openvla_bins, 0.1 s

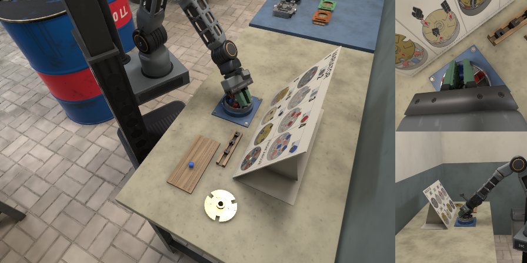R 174 -110 886, 43 88 19, -83 47 -30, 13. Base. Camera 706, -5 -61 -79

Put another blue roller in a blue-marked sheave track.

128 128 128 128 128 128 0 128 128 128
